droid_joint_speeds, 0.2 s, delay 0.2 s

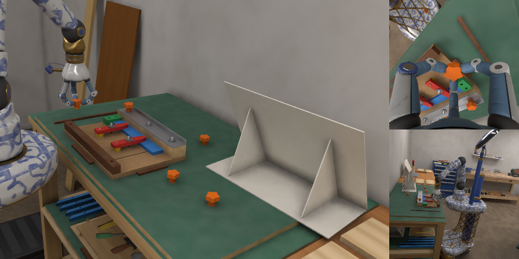R joints -64 17 -36 123 14 44 1, 373 196 104, 1 0 -100, 95 32 1, 29, tips 0 -24 131, 19 11 132, -19 10 132. Torso joints 529. Base. Camera -132 -1052 593, 59 71 -39, 79 -61 8

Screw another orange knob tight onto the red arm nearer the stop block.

[0.43, -0.01, 0.29, -0.03, -0.15, 0.01, -1.47, 0.90, 0.000, 0.000, 0.000, 0.000, 0.000, 0.000, 0.000, 0.000, 0.000, 0.000, 0.000, 0.000, 0.00]
